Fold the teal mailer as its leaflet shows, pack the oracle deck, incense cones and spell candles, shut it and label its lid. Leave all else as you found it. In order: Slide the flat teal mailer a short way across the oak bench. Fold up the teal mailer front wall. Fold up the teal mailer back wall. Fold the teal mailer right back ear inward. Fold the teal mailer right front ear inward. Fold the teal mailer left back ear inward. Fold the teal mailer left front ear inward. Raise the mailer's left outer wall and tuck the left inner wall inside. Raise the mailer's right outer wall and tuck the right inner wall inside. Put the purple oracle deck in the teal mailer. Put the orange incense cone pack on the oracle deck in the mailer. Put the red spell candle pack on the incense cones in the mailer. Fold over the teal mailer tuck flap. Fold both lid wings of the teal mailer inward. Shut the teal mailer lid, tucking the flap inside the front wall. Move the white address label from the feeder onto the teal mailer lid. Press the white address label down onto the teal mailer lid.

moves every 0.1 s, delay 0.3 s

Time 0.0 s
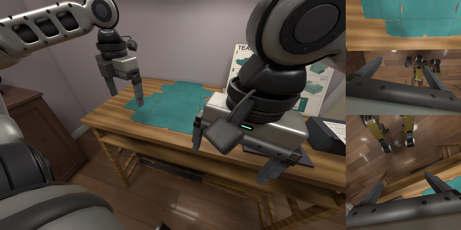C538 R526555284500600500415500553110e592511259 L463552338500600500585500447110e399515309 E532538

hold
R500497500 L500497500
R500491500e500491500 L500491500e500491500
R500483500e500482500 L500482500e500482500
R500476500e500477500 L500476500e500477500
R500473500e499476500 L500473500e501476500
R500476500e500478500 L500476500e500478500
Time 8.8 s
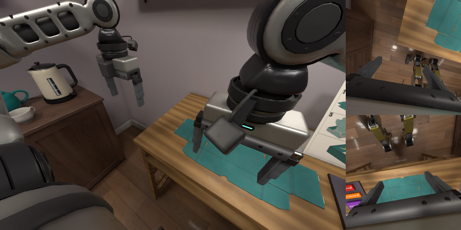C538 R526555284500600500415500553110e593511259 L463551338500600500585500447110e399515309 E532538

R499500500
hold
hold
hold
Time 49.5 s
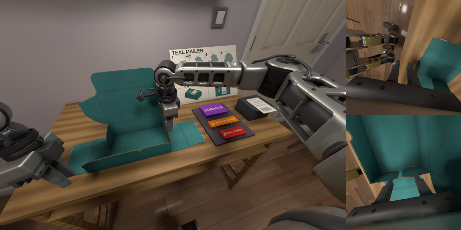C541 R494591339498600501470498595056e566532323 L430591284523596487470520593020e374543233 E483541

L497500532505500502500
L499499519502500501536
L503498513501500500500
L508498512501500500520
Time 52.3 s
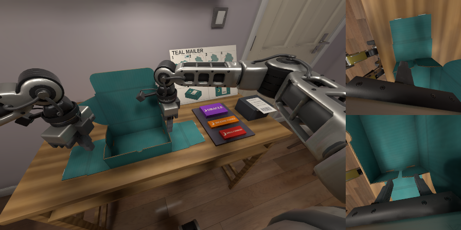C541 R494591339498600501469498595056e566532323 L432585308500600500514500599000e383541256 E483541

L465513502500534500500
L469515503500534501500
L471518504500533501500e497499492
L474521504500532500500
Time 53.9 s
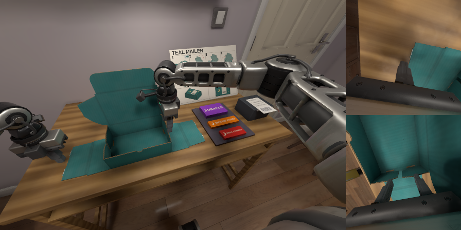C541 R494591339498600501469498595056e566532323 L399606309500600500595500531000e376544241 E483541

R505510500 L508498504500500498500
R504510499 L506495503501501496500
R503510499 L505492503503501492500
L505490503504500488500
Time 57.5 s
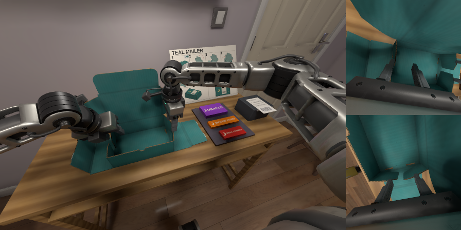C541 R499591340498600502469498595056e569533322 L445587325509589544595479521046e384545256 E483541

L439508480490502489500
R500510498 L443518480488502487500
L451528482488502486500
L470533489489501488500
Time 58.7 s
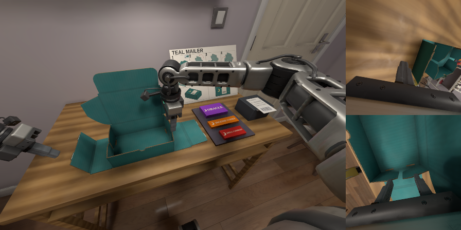C541 R498591340499600501470499595056e568532323 L401596309548587515582450526000e373543229 E483541

hold
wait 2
L507505503499500505500
L515511506497500510500
L523517508495500514500
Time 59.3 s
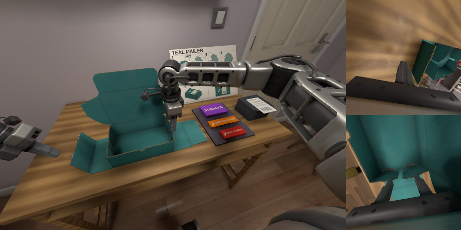C541 R498591340499600501470499595056e568532323 L401596309548587515583450526000e373543229 E483541

L527519509494499517500
L527518509496499512500
L525515509498500506500
L519512507
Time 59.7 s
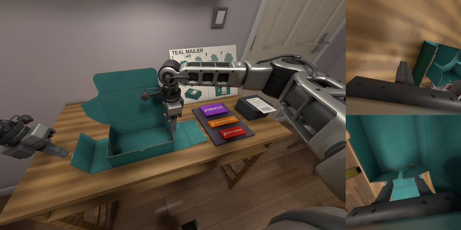C541 R498591340499600501470499595056e568532323 L407600311536593511588462528000e374544234 E483541

L515509506
L512505504
L510502504501500499500
L507498503502500493500
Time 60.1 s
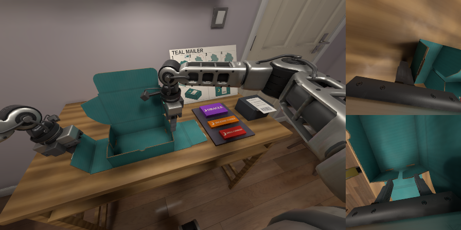C541 R498591340499600501470499595056e568532322 L417606314524597507592475530000e378546243 E483541

L506495503504500487500
L507491503506500483500
L509488503506500482500
L511484504505501484500
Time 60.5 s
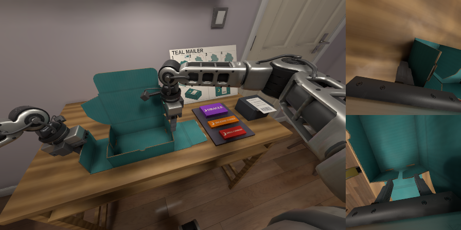C541 R498591340499600501470499595056e569532323 L421607315528596509591471530000e379548244 E483541

L513481505505501487512
L513482506509500494500
L513486506512500500532
L515487508511500502500
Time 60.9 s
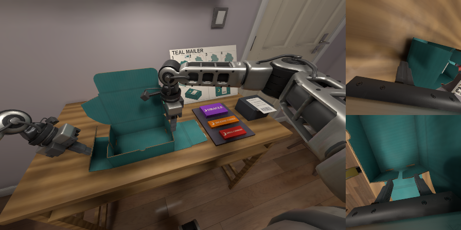C541 R498591340499600501470499595056e569533323 L423602316549586515582449527000e377549239 E483541

L519487510510501503521
L523487510511501504500
L527490509512500504500
R502510498 L532495509509499506500
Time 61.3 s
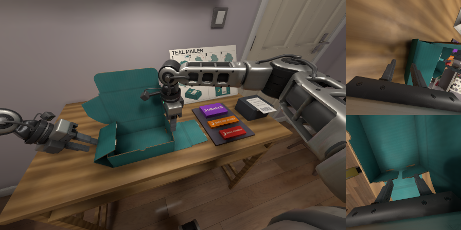C541 R498591340499600501470498595056e568533323 L428595318551581527580443519039e376548235 E483541

L534498510505498509500e508500525
L530500510503497512500e511498531
R503510499 L523502509503496513497
L513503506501496510500
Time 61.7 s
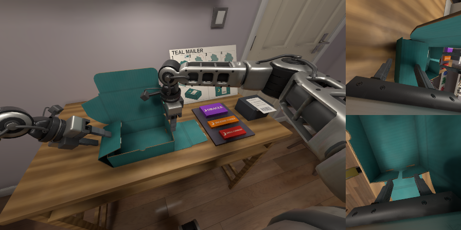C541 R498591340499600501470498595056e569532323 L439590322546580540584447510060e377548239 E483541

L508504504499497506495
L505508503498498506500
L503511502498497508490
L501516502498496510500
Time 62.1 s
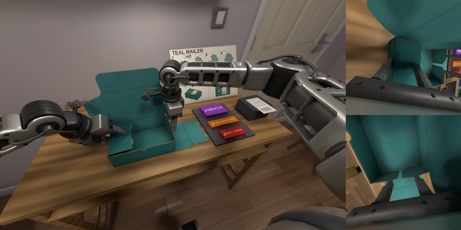C541 R498591340499600501470499595056e569533322 L448591325528585545592462514059e381548250 E483541

L500518502499496510500
R501510498 L500514502499497506500
hold
hold
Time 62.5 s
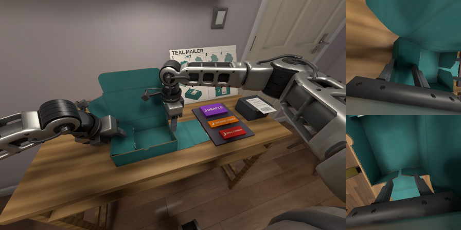C541 R498591340499600501470499595057e569533323 L449594325513589544595476520046e385548256 E483541

hold
L499510501501498505500
L497517501502496511494
L495517501502496511495
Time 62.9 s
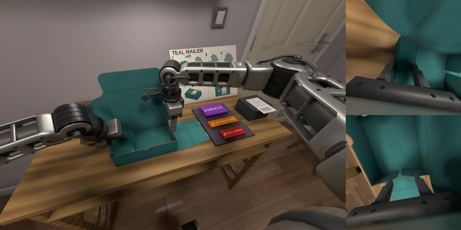C541 R498591340499600501470499595056e569533323 L448596326507589544596481522046e386548259 E483541

L493512500501496508487
R501507498 L492508499501496507500
R501504498 L490503499501497506483
R501499498 L491501498500498504500
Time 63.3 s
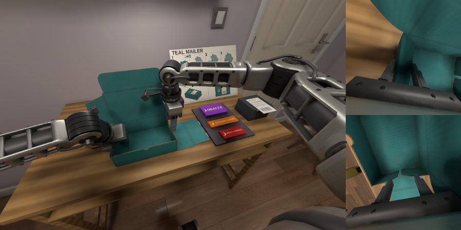C541 R498591340499600501470499595056e569533322 L448600326495588547596492526041e389550262 E483541

R501495499 L491501498499499502490
R501491499 L493500499499499502490
R501490499 L496500499499499502490
R500494500
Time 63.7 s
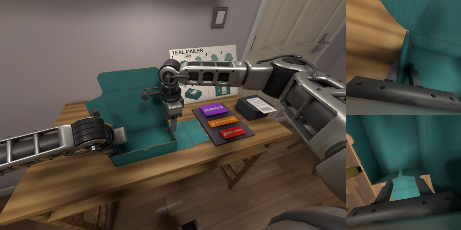C541 R498590340499600500470500595058e569532322 L445602325487587548596498530025e390550262 E483541

hold
L499501500499500502500
R500500500
hold
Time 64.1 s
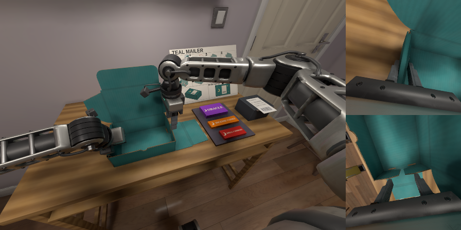C541 R499587339500600500470500595058e569531322 L444601325487587548595498530023e389550261 E483541

L499501500
L499500500
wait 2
L499501500499500502490
hold
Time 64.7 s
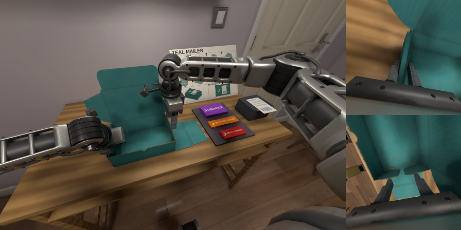C541 R498587339500600500470500595058e569531322 L444601325486587548595498530022e389550261 E483541

hold
hold
hold
L500501500499500502510
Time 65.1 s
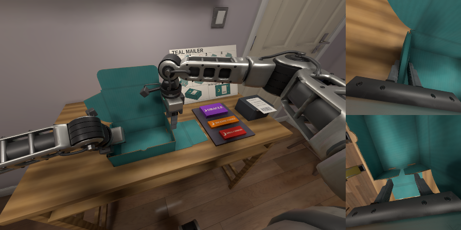C541 R499587339500600500470500595058e569531322 L443601325486587548595498530022e389550261 E483541

L500501500499500502504
hold
L500502500
L500505500
L500505500
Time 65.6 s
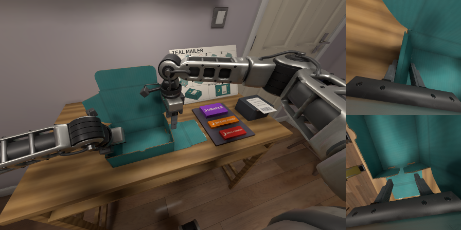C541 R499587339500600500470500595058e569531322 L443601325486587548595499530027e389550262 E483541

hold
L500502500500500500474
hold
hold
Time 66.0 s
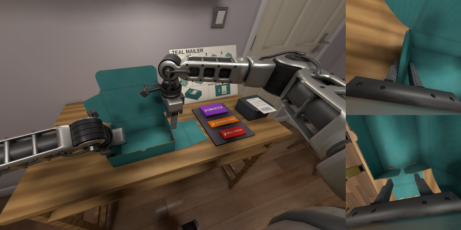C541 R499587339500600500470500595058e569531322 L443602325485587548595500530026e390550262 E483541

hold
hold
L500501500
L500500500
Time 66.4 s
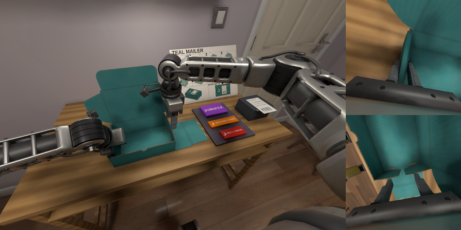C541 R499587339500600500470500595058e569531322 L443603325486587548595499530021e389550261 E483541

L500499500
L500498500
hold
hold
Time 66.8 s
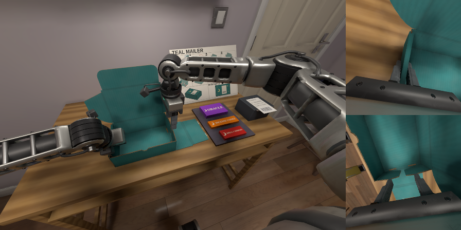C541 R499587339500600500470500595058e569531322 L443602325486587548595499530011e389550261 E483541

hold
hold
hold
L500499500
hold
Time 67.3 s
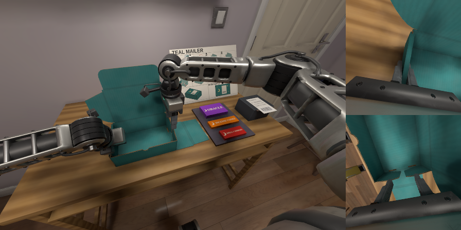C541 R499587339500600500470500595058e569531322 L443602325485587547595500530009e390550262 E483541

hold
R501499500500499500460 L500500500500500500506
R504493502500493500460 L500501500
R508488505500486500460 L500504500
R514492508500477500483 L500508499
R519501510500469500500 L500511499
R521507511500466500500 L500516499
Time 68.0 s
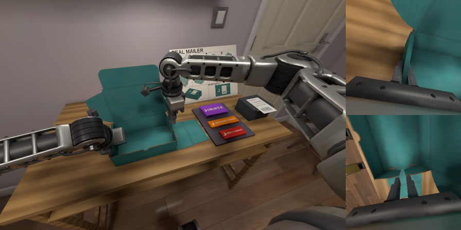C541 R500585340500600500463500593018e569530322 L443602325485587547595501530009e390550262 E483541

R520508511500465500500e516502495 L500519499
R520509512500465499500e514500495 L499519499
R521510512500465499500 L499519499
R522511513500465500500 L499519499
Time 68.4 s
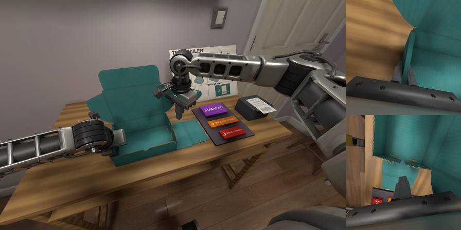C541 R508585344499600500426499567000e575531321 L443604325485586548595500530009e390551262 E483541

R523511513500465500500 L499518499500500500500
R523512512500465500500 L499518500
R522513511500466500500
R518511510500472499500
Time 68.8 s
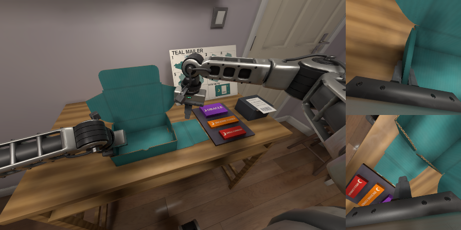C541 R517589349499600500402499521000e581531319 L443605325485587547595500530010e390552262 E483541

R513508508500480499500
R506505505500489500500
hold
hold
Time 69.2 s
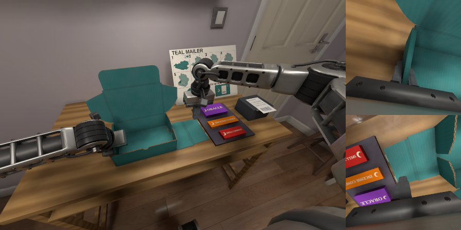C541 R526594353500600500403500476000e587534316 L443605325485587547595500530010e390552262 E483541

hold
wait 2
R499501503
hold
R499501502
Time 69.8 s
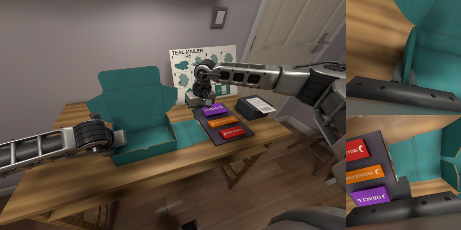C541 R527594354500600500405500470000e588534315 L443605325485587546595500530009e390552262 E483541

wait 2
R499504501 L499508500501500501490
R499508501 L497501500
R499511500 L491498500
R500513500 L484497501
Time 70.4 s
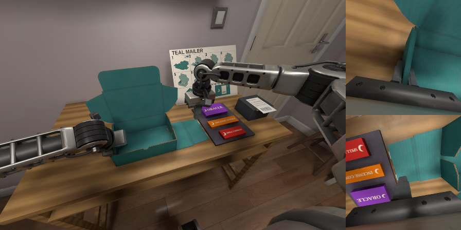C541 R527594354500600500405500470000e587534316 L443605325485587546595500530009e390552262 E483541

R500515499 L480498501501500500500
R500515499 L477500501
R499512500 L478500501
R499510500 L482500501
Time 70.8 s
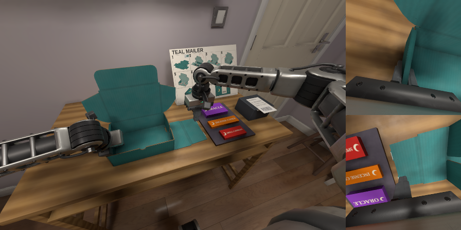C541 R527598354500600500405500470000e587536315 L440604324485587547595500530009e388550260 E483541

R497511499 L490502501
R495512498 L497503500
R495510498 L500503500
R495507498
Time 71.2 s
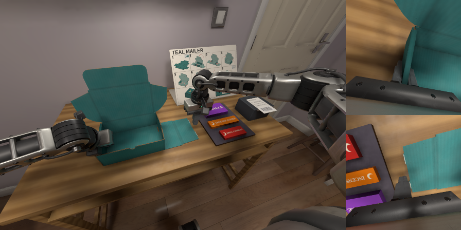C541 R527604354500600500405500470000e587538315 L431604325485587547595500530009e384549254 E483541

R492503498
R491500497
R493499498499500502500
R495496499498500505500
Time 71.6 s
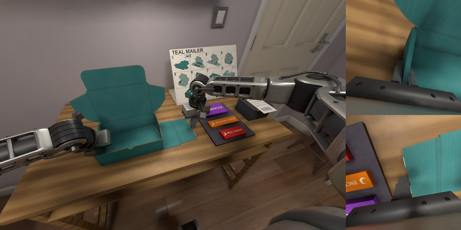C541 R524608353500600500405500470000e585540316 L430605325485587547595500530009e383549253 E483541

R496492499498500508500
R496490499497499511500
R496488499495499516500
R496487499494500519500
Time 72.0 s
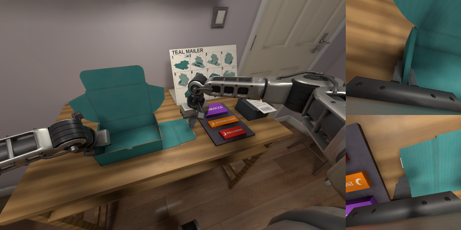C541 R523607353498600499404497471000e585540316 L430605325485587546595501530009e383549253 E483541

R495486498493500521500e519501488
R493485498493500522520
R493486498497500522500
R491488498501499521540
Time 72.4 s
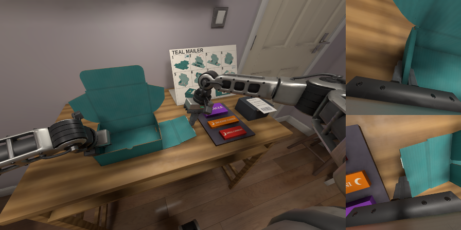C541 R522603352477597493407476471000e591540313 L430605325485587546595501530009e383549253 E483541

R481486494505499515526
R468483491507500508516
R457486488509500504500
R452492487509499503500
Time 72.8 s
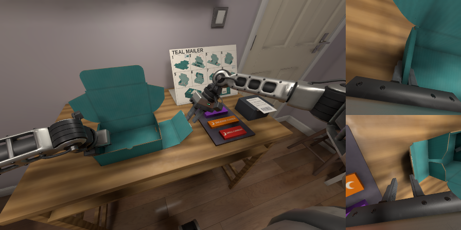C541 R519596352448585488420447472044e598542307 L430605325485587546595501530009e383549253 E483541

R453497486509499503500
R456498486509500502500e482500512
R461499486509501499500e478495514
R464500487509502495497
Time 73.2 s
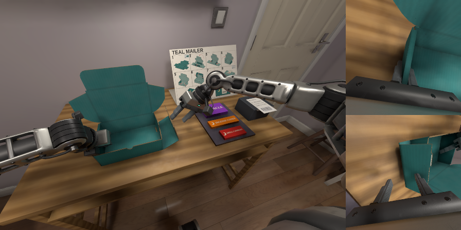C541 R503591347440580498425444465060e596542309 L430605325485587547595500530009e383549253 E483541

R470501490509504492500
R477502493509504491500
R487502497507503492500
R495504499504503494497
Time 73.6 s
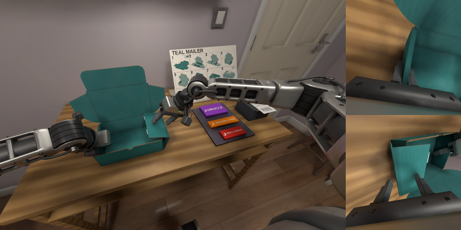C541 R485590341442581510424450458058e586542315 L430605325485587547596500529009e383549253 E483541

R499508501503503493500
R499512500502504492491
R500516501504505490500
R500517500505504490500
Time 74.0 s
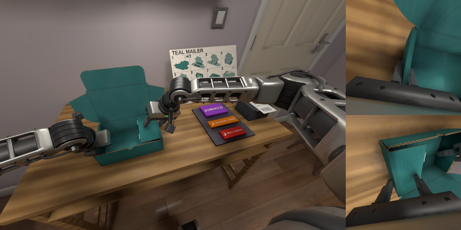C541 R479591340452585522417464458055e576540320 L430605325485587546595500530009e383549253 E483541

R500513501503502494500
R500507500501501498500
hold
hold
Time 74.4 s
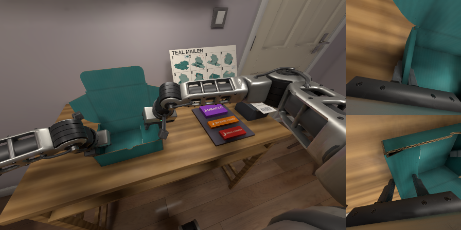C541 R479595340467589531410479462047e569539322 L430606325485588546595500530009e383549254 E483541

hold
R501511501503502496500
R503517502507504492494
R504517502508505492500
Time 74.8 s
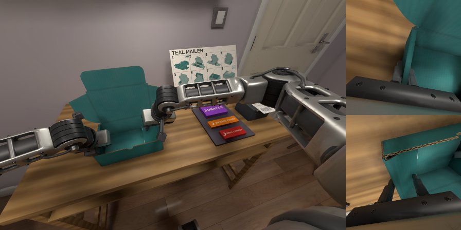C541 R479596340469589533409481463047e568539322 L430606325485588546595500530009e383549253 E483541

R504513502506504495490
R507508503505503495492
R508505503504503495490
R509502503502502497486
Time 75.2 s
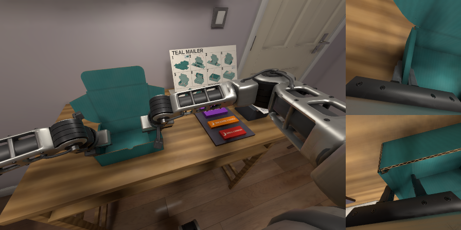C541 R481601341479588543406494467034e563540323 L430606325485588546595500530009e383549254 E483541

R507500503500501499468
R506500503
hold
hold
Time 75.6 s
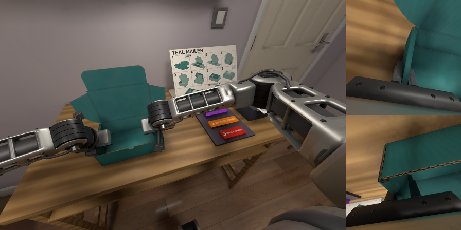C541 R483602342483586548405498470024e562540323 L431605325486587547595500530009e383549254 E483541

R500501500
hold
hold
R500503500500500500506
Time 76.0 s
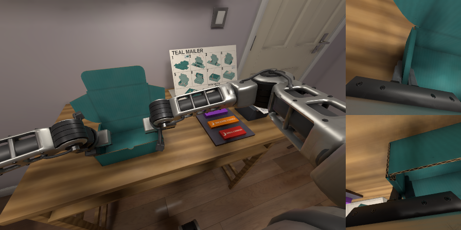C541 R484602342485587548405500470009e563540323 L430605325486588546595500530009e383549254 E483541

R500506500
R500510500
R500515500
R500518500
R500521500
